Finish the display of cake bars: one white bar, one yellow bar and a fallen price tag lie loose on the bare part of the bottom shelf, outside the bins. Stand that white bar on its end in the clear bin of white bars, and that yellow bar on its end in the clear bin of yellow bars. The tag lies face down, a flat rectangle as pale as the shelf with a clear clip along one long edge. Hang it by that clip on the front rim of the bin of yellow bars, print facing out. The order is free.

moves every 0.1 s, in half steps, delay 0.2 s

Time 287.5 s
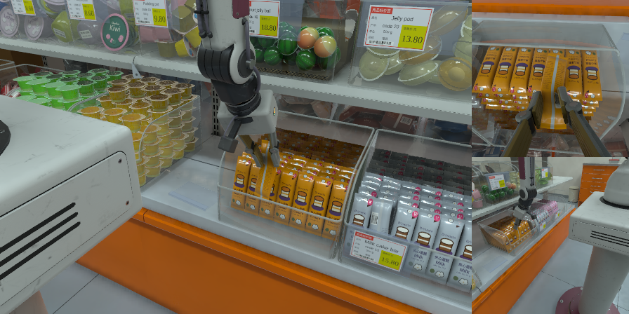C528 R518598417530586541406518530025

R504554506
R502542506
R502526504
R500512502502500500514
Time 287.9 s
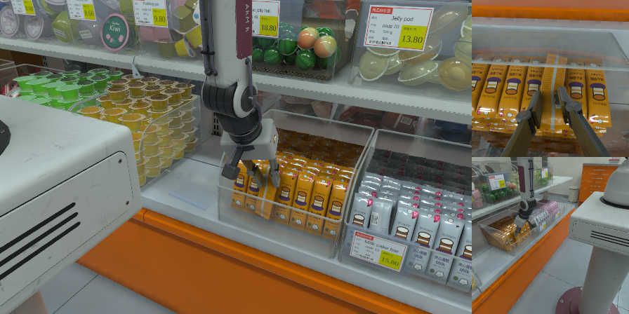C528 R519610418530586541406518530025

hold
R502500502500500500522
hold
hold
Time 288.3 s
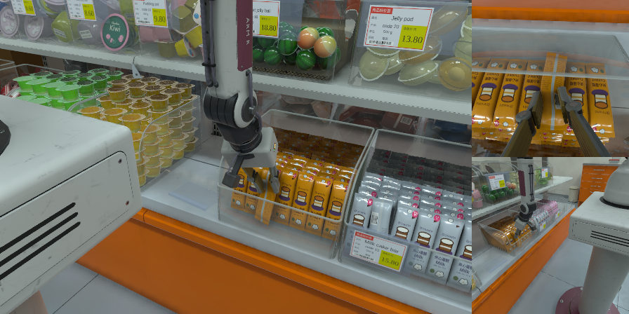C528 R519613418530586542406518530025

hold
hold
hold
hold
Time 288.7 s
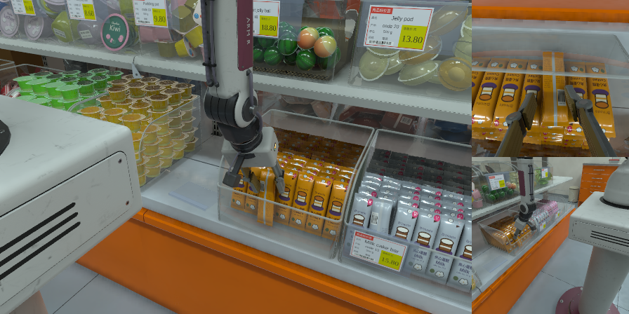C528 R519613419530586542406518530047

hold
R494476494
R488452486500498498500
R478428474496486496500
R466426464488474492500
R458438458482458488500
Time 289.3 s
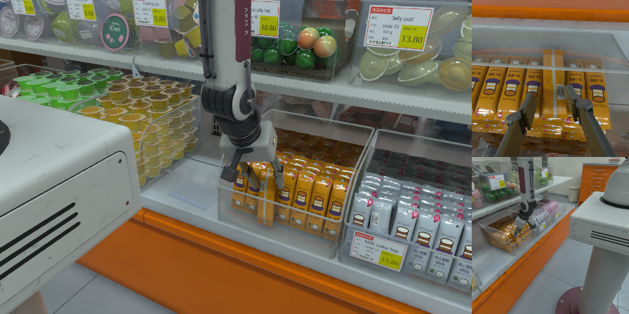C528 R517606417530586542406519528047

R454456456478448486500
R454468456476440484500
R452472458474438484500
R450476464474438484500
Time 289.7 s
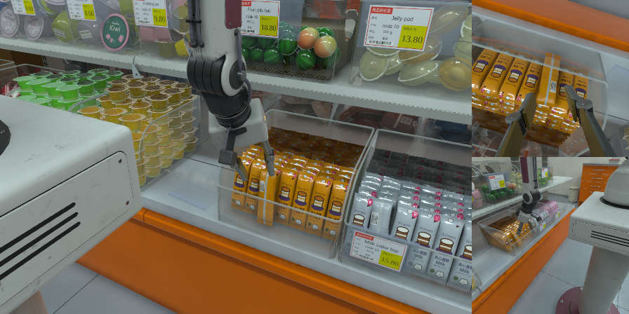C528 R510596409525588540404529497047

R448482470476438482500
R446486481478438482500
R442492489480438482500
R440496503484438480500
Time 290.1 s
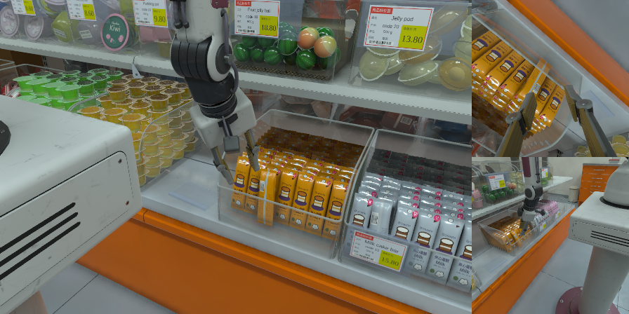C528 R501593403521591535417536458047

R438502511486436480500
R438508519488436480500
R438510523488436480500
R438514527488436478500
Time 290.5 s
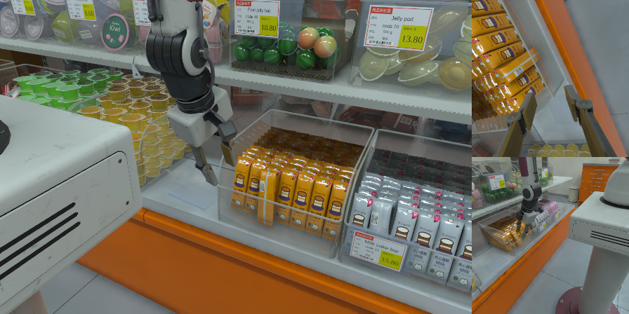C528 R490593405519592535444539427047

R440514531488436478540
R444518535488438476540
R448522540490438474540
R452526544490440472540
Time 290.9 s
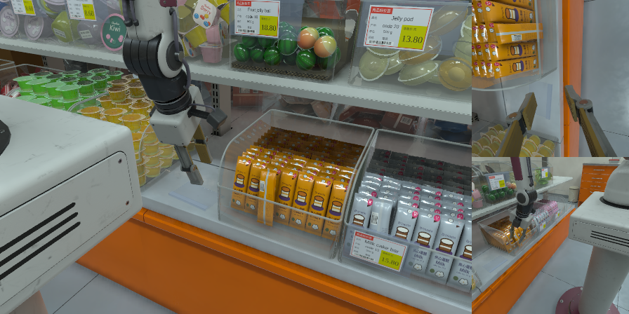C528 R480595410518592535481538410053

R456528546490440470540
R460530548490440470540
R462532548490440468540
R464536548492440468540
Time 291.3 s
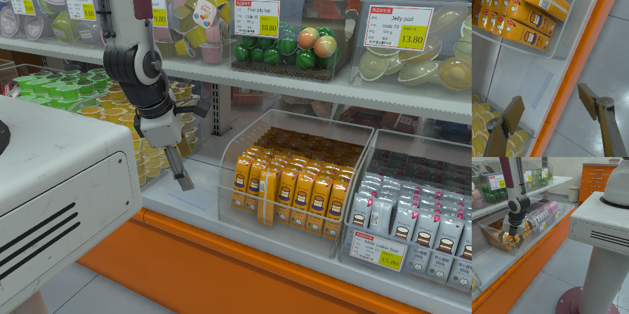C528 R472600418521591537522532408090

R466540548494442466534
R474554546496444462500
R480570546500448458500
R492590542506452454500
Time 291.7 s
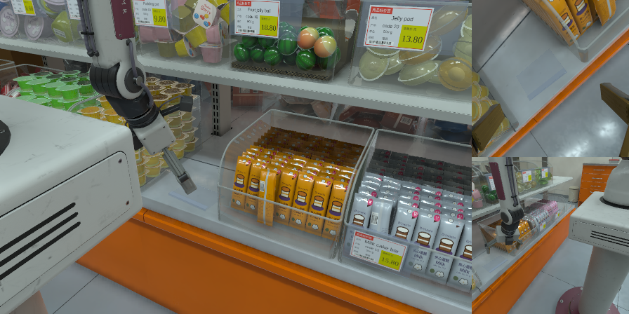C528 R466607426526587541558520421144

R502602538512460454500
R508594528514470460500
R508574518512480470500
R506542508508488482500
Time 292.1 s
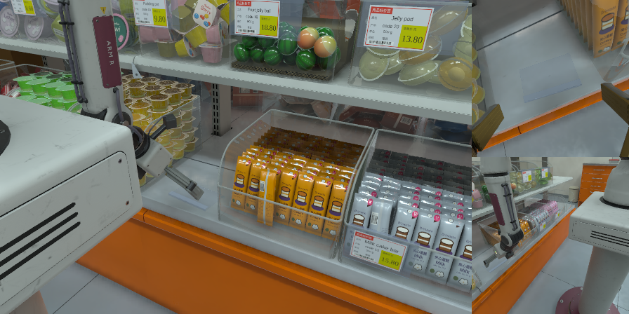C528 R465624433536577552579504439144

R504520502
hold
hold
hold
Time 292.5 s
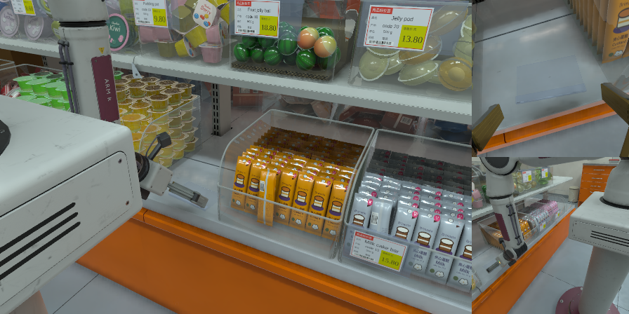C528 R466629434539572557583499444144

R508510512
R514518522
R518528528
R518530526
R516528522
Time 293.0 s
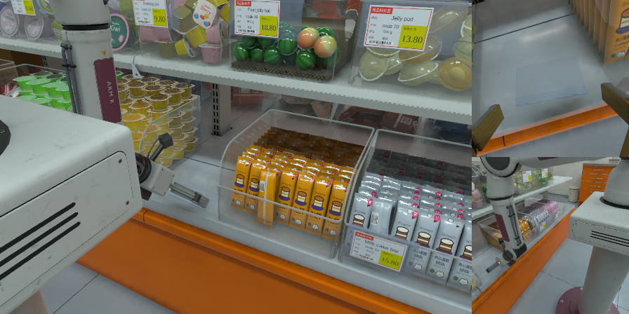C528 R467631437539572557583500444144

R512524516
R506516510
hold
hold
